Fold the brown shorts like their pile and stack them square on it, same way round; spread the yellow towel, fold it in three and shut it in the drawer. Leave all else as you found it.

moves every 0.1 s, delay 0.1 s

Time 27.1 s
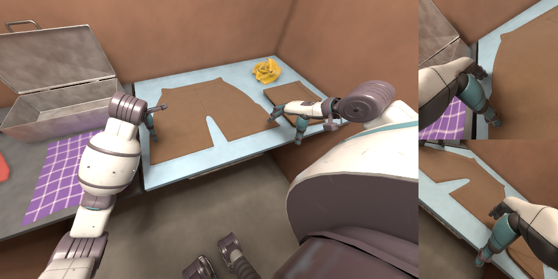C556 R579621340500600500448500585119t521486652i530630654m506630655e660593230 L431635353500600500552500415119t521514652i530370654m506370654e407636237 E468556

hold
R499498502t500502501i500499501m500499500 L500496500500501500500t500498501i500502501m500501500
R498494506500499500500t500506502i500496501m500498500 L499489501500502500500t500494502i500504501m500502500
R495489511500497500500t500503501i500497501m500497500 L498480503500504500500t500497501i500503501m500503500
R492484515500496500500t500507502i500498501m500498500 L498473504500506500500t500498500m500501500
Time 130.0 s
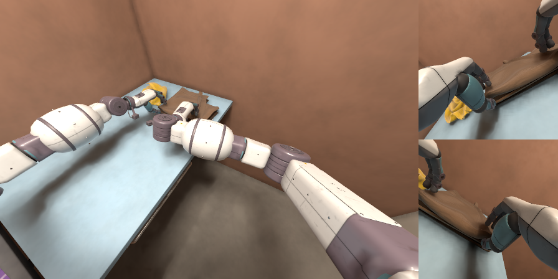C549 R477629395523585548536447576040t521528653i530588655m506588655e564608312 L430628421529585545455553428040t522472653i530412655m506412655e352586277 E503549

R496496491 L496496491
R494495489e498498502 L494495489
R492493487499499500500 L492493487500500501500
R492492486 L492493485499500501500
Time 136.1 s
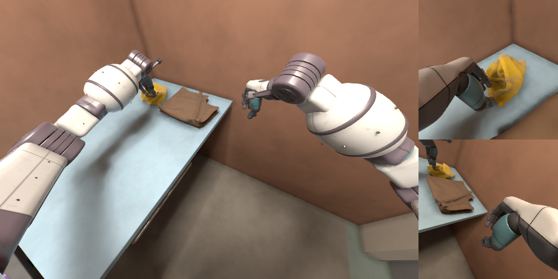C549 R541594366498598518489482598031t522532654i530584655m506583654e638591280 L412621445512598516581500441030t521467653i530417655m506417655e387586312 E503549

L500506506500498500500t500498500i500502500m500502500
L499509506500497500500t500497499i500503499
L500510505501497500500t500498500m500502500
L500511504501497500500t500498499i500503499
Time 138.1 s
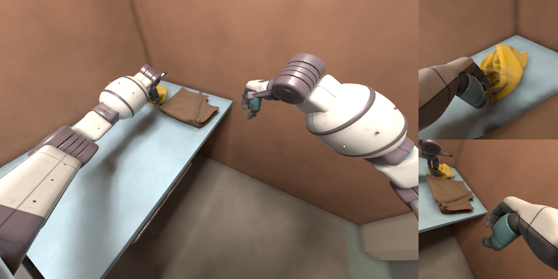C549 R541594366498598518489482598031t522532654i530584655m506583654e638591280 L414637447511598518585500447002t523450650i529429652m506425653e393591314 E503549

L499501501t503475488i500518493m501508497
L498501501t503474488i500520492m501506498
Lm500506498
L498500500t503473487i499521491m500507498
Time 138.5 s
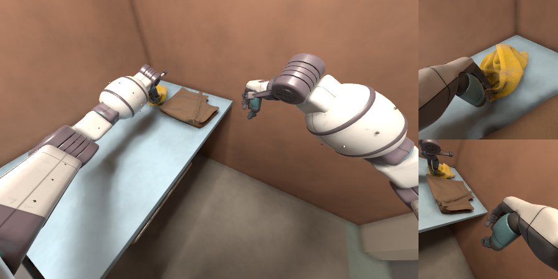C549 R541594366498598518489482598031t522532654i530584655m506583654e638591280 L413637448511598518585500447000t523447650i530429653m507432651e393591314 E503549

Li499522491
L499500501t504472487i500523491m501507498
L499501501
Lt504471486i501524490m500507497
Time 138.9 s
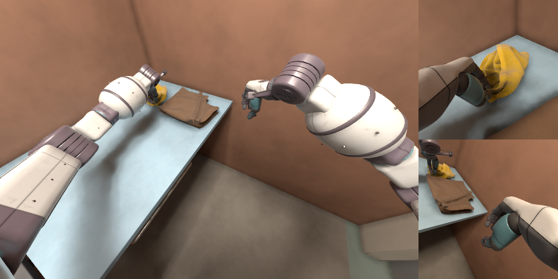C549 R541594366498598518489482598031t522532654i530584655m506583654e638591280 L413637448511598518585500447000t523447650i530429653m506433652e393591314 E503549

Lm500508497
Lt502470485i496524490m500507497
Li492521491
Lm501507497
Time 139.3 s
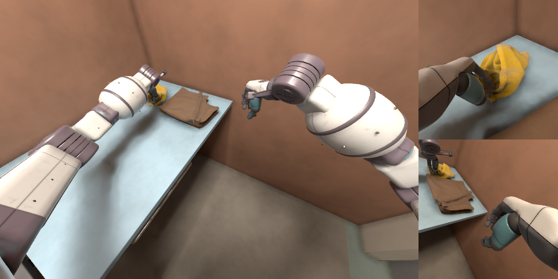C549 R541594366498598518489482598031t522532654i530584655m506583654e638591280 L412637448511598518585500447000t524445650i538435653m506435652e393591314 E503549

Lt503471486
L500500500i495522490m501508497
hold
Lt505471485i495523489
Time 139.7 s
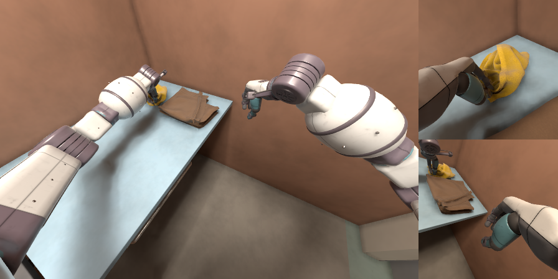C549 R541594366498598518489482598031t522532654i530584655m506583654e638591280 L412637448511598518585500447000t522444650i536434654m506434652e393591314 E503549

Lt504470485i492520491m501510496
hold
Lt506471485i497523489
Lt507469484i503528487m501510495
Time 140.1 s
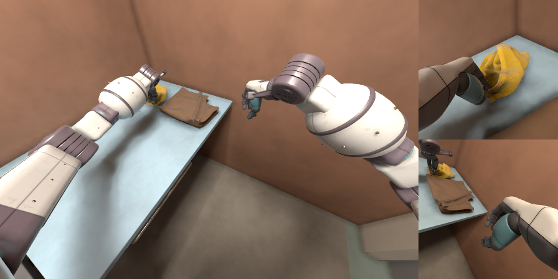C549 R541594366498598518489482598031t522532654i530584655m506583654e638591280 L412637448511598518585500447000t519445650i525430655m506435653e393591314 E503549

L500500500
L500497500
L500494499
L500491498501500501500
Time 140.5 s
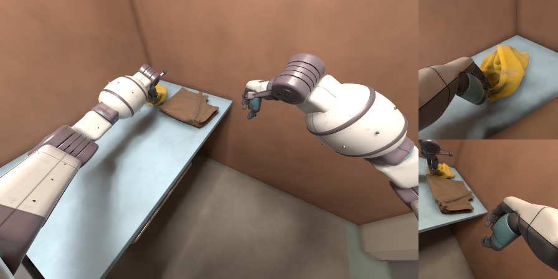C549 R541594366498598518489482598031t522532654i530584655m506583654e638591280 L412636448511598518585500447000t521445651i531432655m506434653e393591314 E503549

L500488498501501501500
L501486498501501501500
L501483498501501501500
L501484497500501502500
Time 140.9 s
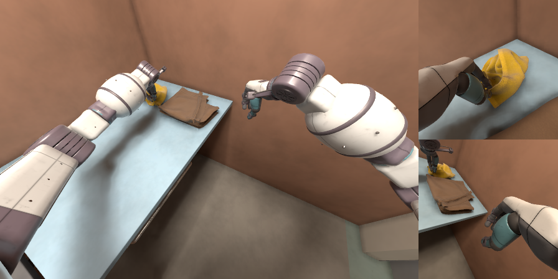C549 R541594366498598518489482598031t522532654i530584655m506583654e638591280 L413631447510598519585502447000t521444651i531432655m506434653e391590313 E503549

L500484497500501502500e493492499
L500486497501501501500
L500487497501501501500
L501490498
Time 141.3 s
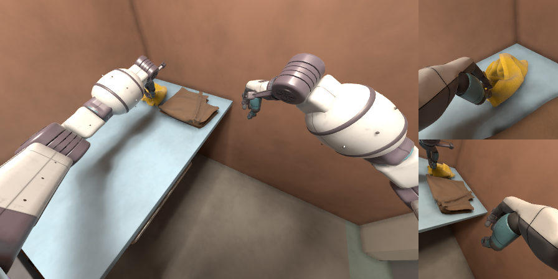C549 R541594366498598518489482598031t522532654i530584655m506583654e638591280 L413625446508598520584505446000t521445651i531432655m506434653e389587313 E503549

L500493499
hold
hold
L500500500500501500500
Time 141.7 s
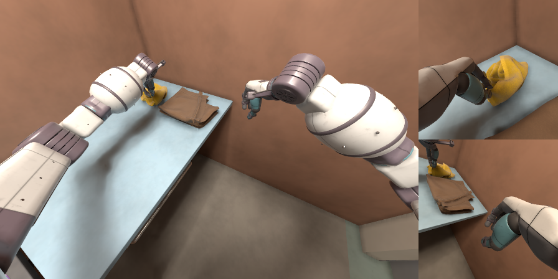C549 R541594366498598518489482598031t522532654i530584655m506583654e638591280 L413622445507598520584505445000t521445651i531432655m506434653e388587313 E503549

hold
L500500500
hold
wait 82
L499495501500500501500
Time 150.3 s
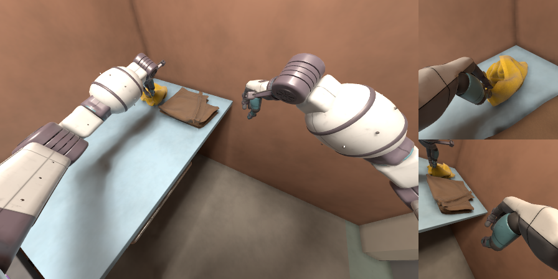C549 R541594366498598518489482598031t522532654i530584655m506583654e638591280 L413622445507598520583505445000t521445651i531432655m506434653e388587313 E503549

L498489501500500502500
L497480502501501503500
L495474502501502504500
L493468501501503505500
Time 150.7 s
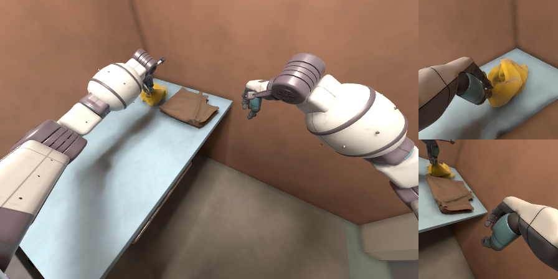C549 R541594366498598518489482598031t522532654i530584655m506583654e638591280 L412616446504598521582508444000t521445651i531432655m506434653e388585313 E503549

L493465501501503505500e493483502
L493463500501502505500e493482502
L494463499501502506500e494483502
L495464498501503506500e494485501
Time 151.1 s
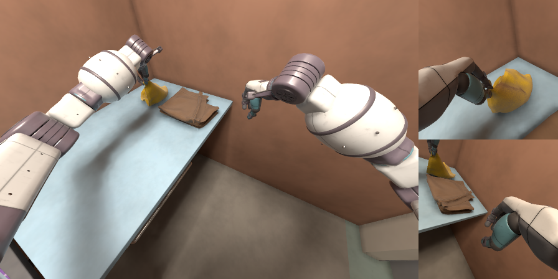C549 R541594366498598518489482598031t522532654i530584655m506583654e638591280 L408602446498597522580515441000t521445651i531432655m506434653e385578314 E503549

L495464498501503506500e494485501
L496463496501503505500e493484500
L496463495501503504500e492485499
L495460493501503504500e491484498
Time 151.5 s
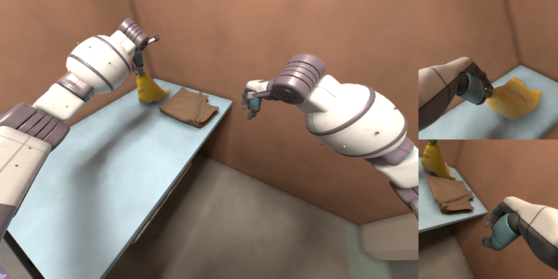C549 R541594366498598518489482598031t522532654i530584655m506583654e638591280 L406587445491597524575523438000t521445651i531432655m506434653e383572315 E503549

L494461491501503504500e490485497
L494461490501503504500e490485496
L493463489501503504500e490486496
L493463488501502504500e488485494
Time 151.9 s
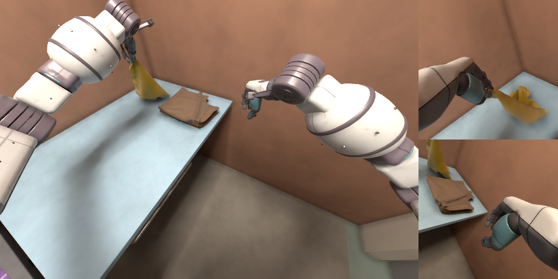C549 R541594366498598518489482598031t522532654i530584655m506583654e638591280 L404570442486595526571528435000t521445651i531432655m506434653e379566314 E503549

L492466486501502504500
L492468485501503504500
L491472484501503503500
L491474482501502503500
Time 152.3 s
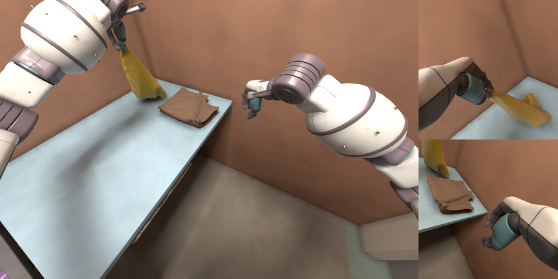C549 R541594366498598518489482598031t522532654i530584655m506583654e638591280 L400556436482594529567533433000t521445651i531432655m506434653e374560311 E503549

L490476479501501503500
L489477475500501503500
L487478472500501503500e480489484
L487479469500501503500
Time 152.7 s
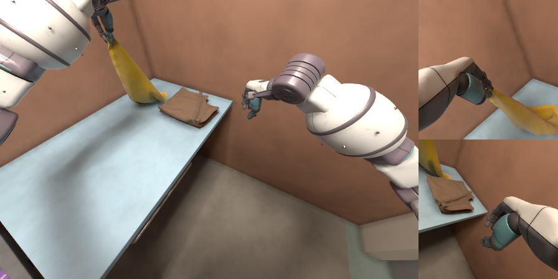C549 R541594366498598518489482598031t522532654i530584655m506583654e638591280 L395546426478593530564537433000t521445651i531433654m506434653e367557306 E503549

L486480466500501503500
L486483465500500503500
L485486465500500503500
L486490466500501502500
